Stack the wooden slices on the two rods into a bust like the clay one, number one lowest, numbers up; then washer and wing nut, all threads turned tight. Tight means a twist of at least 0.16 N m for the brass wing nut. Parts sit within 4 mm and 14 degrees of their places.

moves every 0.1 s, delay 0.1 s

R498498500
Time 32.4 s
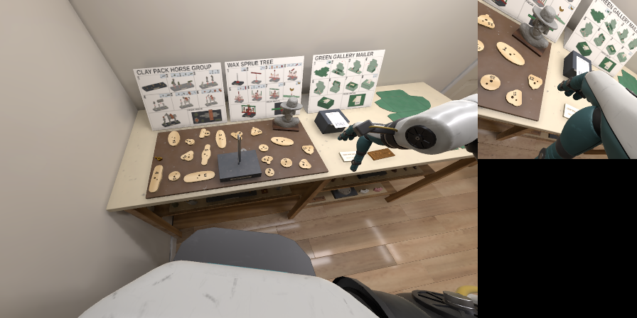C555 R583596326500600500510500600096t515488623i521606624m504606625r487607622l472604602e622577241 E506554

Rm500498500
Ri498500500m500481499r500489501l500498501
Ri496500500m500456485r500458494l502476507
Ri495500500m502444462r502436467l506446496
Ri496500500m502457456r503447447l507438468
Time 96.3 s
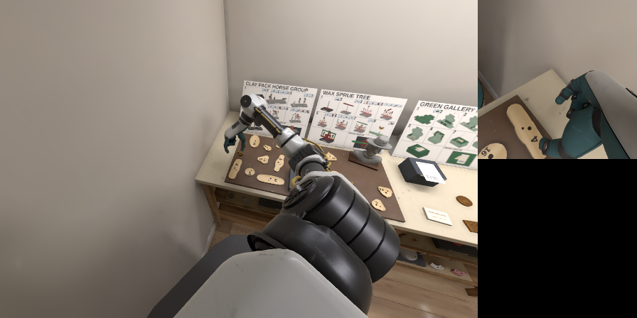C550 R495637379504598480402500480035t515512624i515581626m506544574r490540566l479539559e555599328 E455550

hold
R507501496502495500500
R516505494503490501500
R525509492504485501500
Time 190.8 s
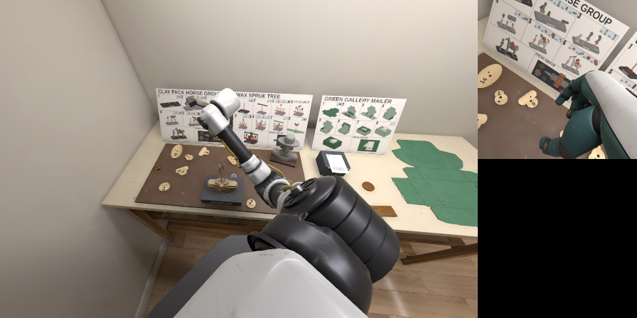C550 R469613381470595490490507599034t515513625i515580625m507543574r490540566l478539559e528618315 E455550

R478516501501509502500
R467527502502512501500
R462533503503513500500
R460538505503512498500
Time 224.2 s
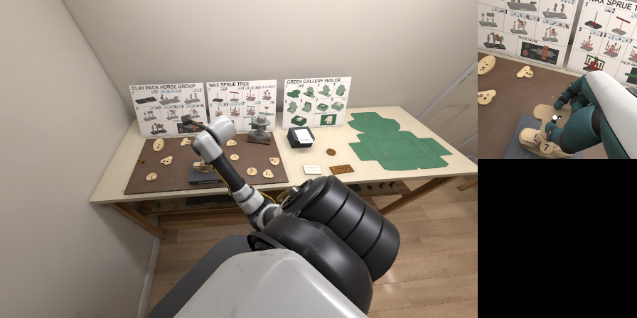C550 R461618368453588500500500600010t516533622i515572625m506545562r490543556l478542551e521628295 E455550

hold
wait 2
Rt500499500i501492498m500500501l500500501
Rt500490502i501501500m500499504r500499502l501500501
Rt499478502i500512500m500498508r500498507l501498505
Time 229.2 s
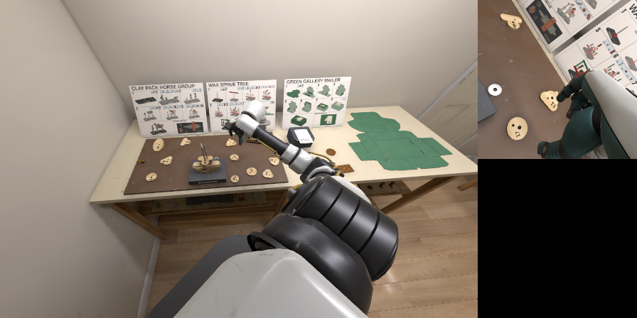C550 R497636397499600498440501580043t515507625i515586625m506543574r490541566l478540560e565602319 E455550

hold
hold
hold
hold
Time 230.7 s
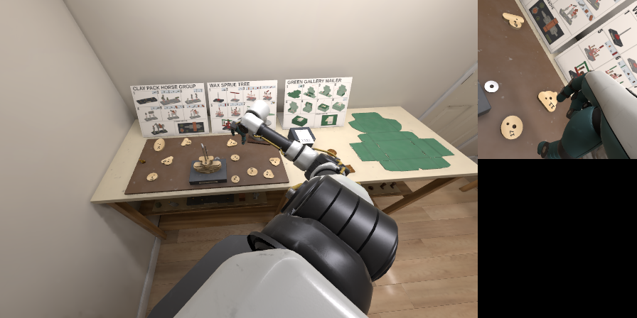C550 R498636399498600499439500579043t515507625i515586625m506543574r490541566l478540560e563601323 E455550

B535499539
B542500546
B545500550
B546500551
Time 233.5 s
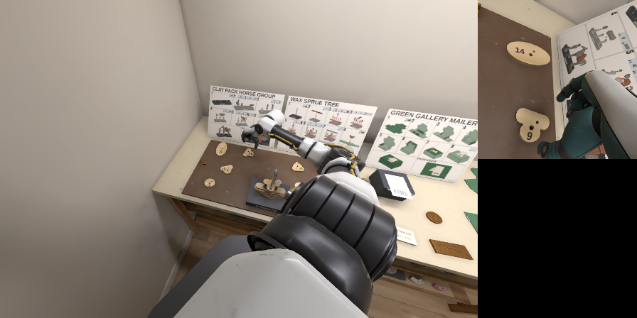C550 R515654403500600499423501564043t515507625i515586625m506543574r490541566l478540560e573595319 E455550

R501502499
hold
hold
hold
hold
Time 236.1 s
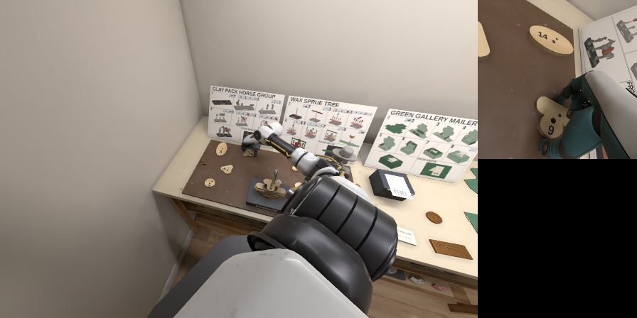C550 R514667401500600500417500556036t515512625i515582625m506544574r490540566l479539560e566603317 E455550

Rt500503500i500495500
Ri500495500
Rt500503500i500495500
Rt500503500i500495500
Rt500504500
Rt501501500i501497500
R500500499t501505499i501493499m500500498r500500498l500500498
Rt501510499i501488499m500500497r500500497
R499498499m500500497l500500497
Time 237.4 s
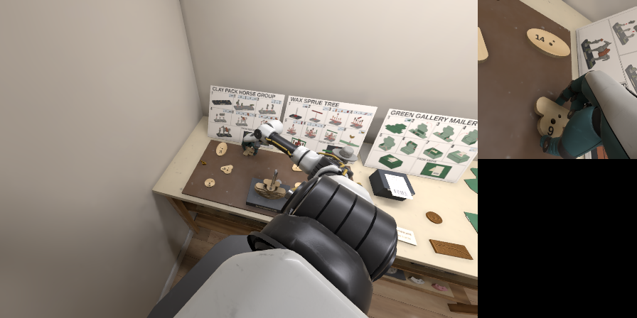C550 R513661401500600500419500558030t515515624i515577625m506544569r490540561l479540556e569600318 E455550

R477451500500514500500m500500497l500500498
R470454496500517500500
R470464492500516500500m500500497r500501497l500501498
R475475490500512500500
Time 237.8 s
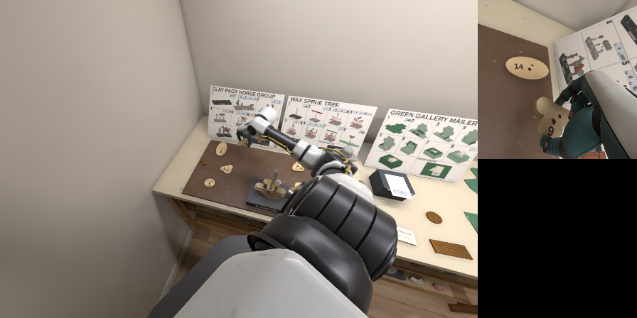C550 R505645401500600500431500572030t515515624i515577625m506544566r491540559l479540554e570598319 E455550

R486487493500506500500
Rm500501498r499501499l500501498
hold
R500499499
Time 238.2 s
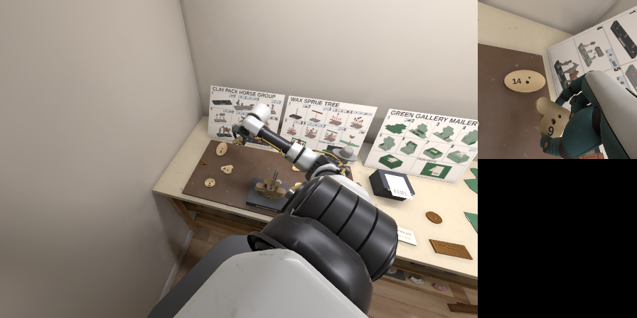C550 R500640399500600499436500577031t515515624i515577625m506544563r490542557l478541551e567601319 E455550

Rr500501499
B499501497
B496504487
B492509472
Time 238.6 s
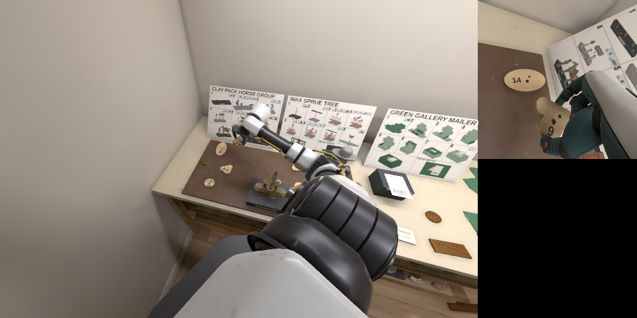C550 R500640399500600499436501577031t515515624i515577625m506545563r490542556l478541551e566601319 E455550

B489514457
B485518445
B483521437
B481523430
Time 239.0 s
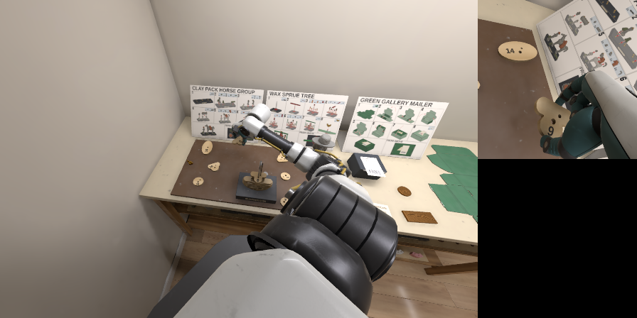C550 R500640398500600499436501577031t515515624i515577625m506545563r490542556l478541551e565601321 E455550

B480524427
B481524428
B482524430
B483521438
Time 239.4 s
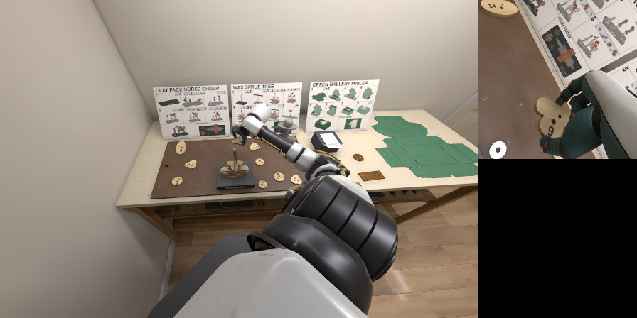C550 R500640399500600499436500577031t515515624i515577625m506545563r490542556l478541551e564601322 E455550

B486517448
B489513460
B493508474
B497503489
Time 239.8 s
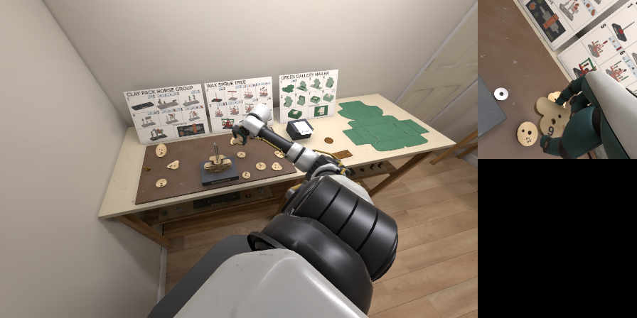C550 R500640400500600500436500577031t515515624i515577625m506545563r490542556l478541551e566601320 E455550

hold
hold
hold
hold
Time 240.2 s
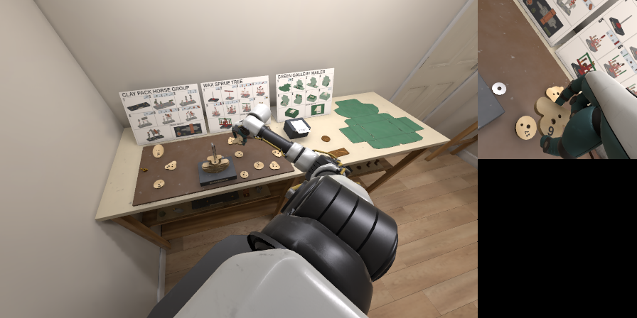C550 R500641399500600499436501577031t515515624i515577625m506545563r490542556l478541551e567601318 E455550

hold
R492491493500504500500
R484485489500507500500
R476476484500511500500
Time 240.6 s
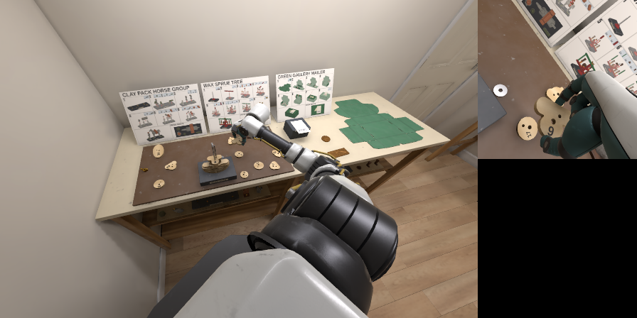C550 R498639398500600499439500579031t515515624i515577625m506545563r490542556l478541551e566602319 E455550

R472470481500515500500
R471464480501517500500
R472463481500517499500
R472463481500517499500
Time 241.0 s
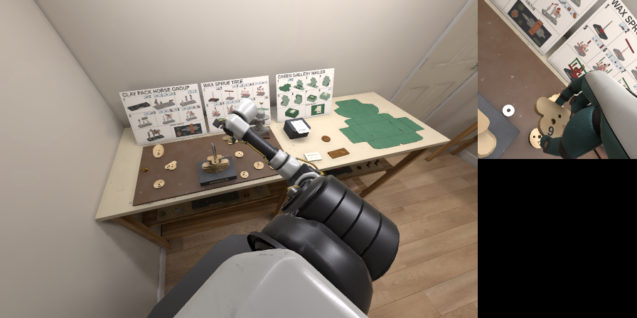C550 R487625390500600500459500591031t515515624i515577625m506545563r490542556l478541551e548613317 E455550

R472463480500517500500
R473465476500515500500
R475468474500513499500
R480477475499509499500
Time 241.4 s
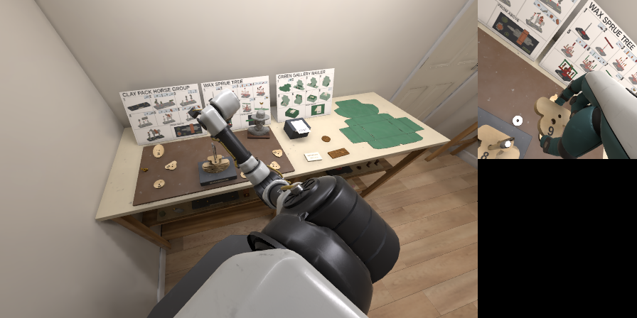C550 R478613383499600500477500597031t515515624i515577625m506545563r490542556l478541551e527618315 E455550

R487486479499505499500
R494493487
hold
hold
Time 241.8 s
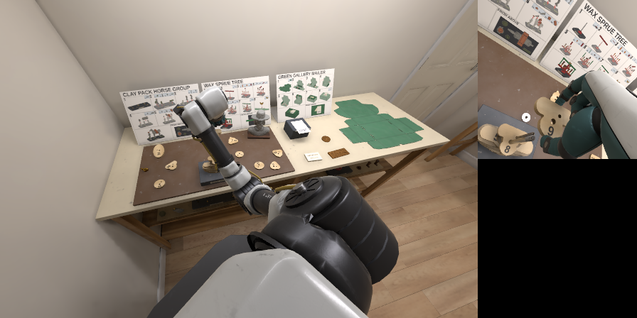C550 R474608376500600499483500599031t515515624i515577625m506545563r490542556l478541551e510619310 E455550

hold
hold
R497499490501501500500
R495500482
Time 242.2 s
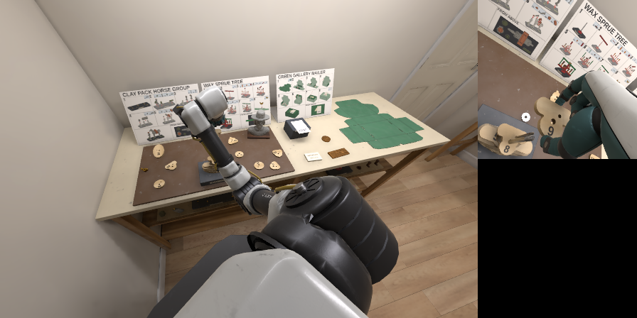C550 R473608375500600500484500599031t515515624i515577625m506545563r490542556l478541551e509619309 E455550

R495504479
R496506483
R498506490
R499504496
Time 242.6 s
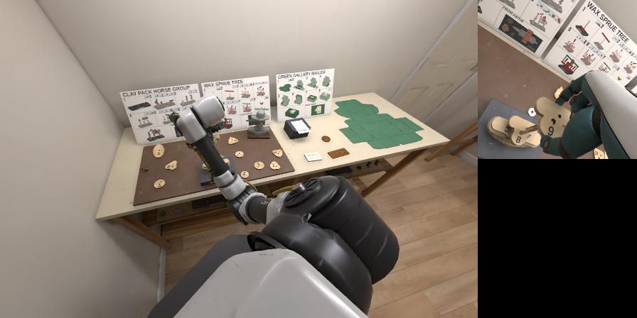C550 R472611370500600500484500599031t515515624i515577625m506545563r490542556l478541551e505622303 E455550

R500503499
R500503499
R500502498
R500501498
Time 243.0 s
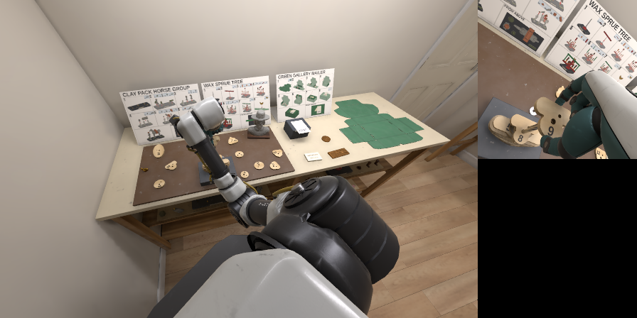C550 R472613369500600500484500599031t515515624i515577625m506545563r490542556l478541551e506623301 E455550

hold
hold
R499499499
hold
R500502499500501502500t501510499i501491499r500501500
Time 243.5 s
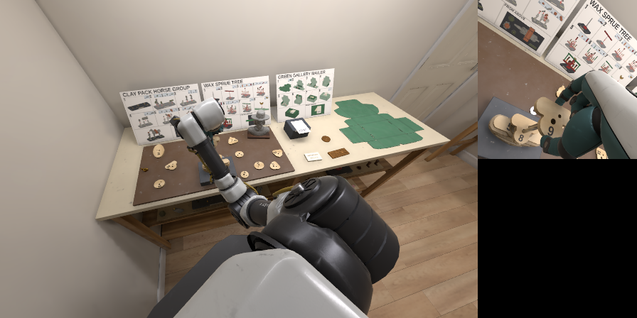C550 R472613369500600500484500599031t515515624i515577625m506545563r490542556l478541551e506623301 E455550

R501507499499500506500t501509499i501492499
R502509499498500511500t501508499i501493499
R503506499498500514500t501507500i501494500m500500501r500500501l500500501
R503501499498500516500m500500502
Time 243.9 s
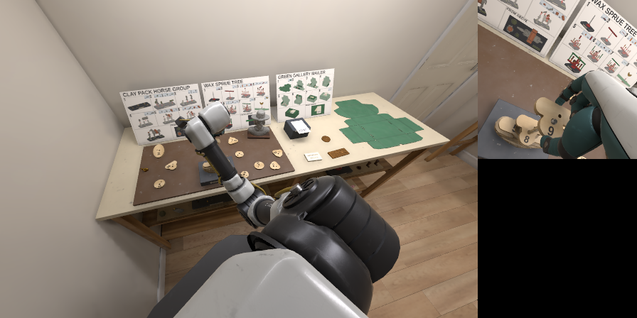C550 R472616370487599498485500599031t515515624i515578625m506545563r490543556l478541551e518625303 E455550

R503499499498500517500t500506500i500495500m500500503r500499502l501499502
R503500499497500518500t501506499
R502500499497500518500m500499502r500499502l501499502
R502500499497500518500
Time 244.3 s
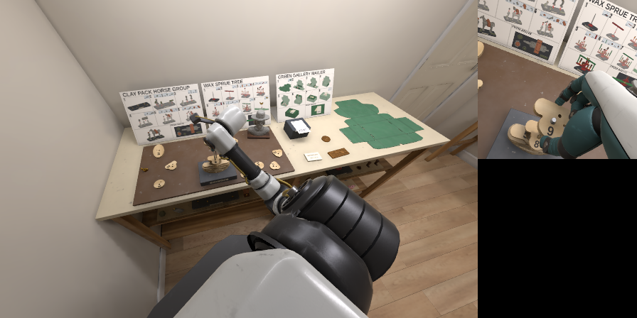C550 R472617370467594495485500599032t515515624i515578626m506545566r490542558l479541553e536623306 E455550

R502500499498500518500m500500501
R500499499499500510500m500500501r500500501l500500501
R497498499501500495500
R495497499502500488500t499505500
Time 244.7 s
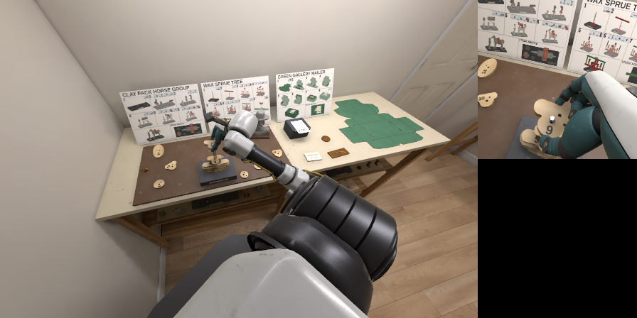C550 R472617369454588493485500599031t516515624i515578626m506544567r490542560l479540554e555616309 E455550

Rm500500501
R498499499
Ri501495500
hold
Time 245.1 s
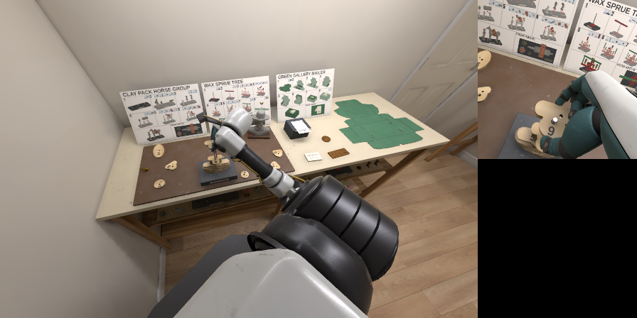C550 R472617369460592494485500599031t515515624i515578626m506544568r490542560l479540554e548620308 E455550

hold
hold
R498500499500498499500
R498501499500497499500
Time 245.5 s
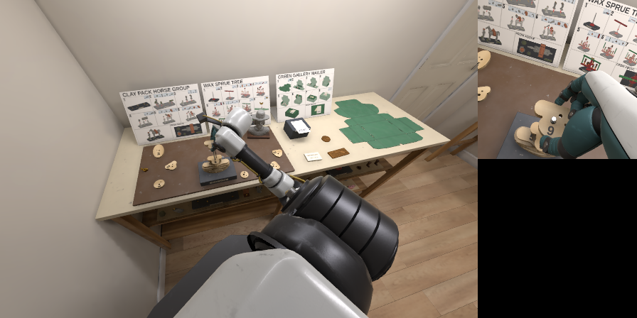C550 R472617369460592494485500599031t515515624i515578626m506544568r490542560l479540554e548620308 E455550

R499503499500498501500
R499504499500499502500
R500505499499500503500
R500505499499500503500
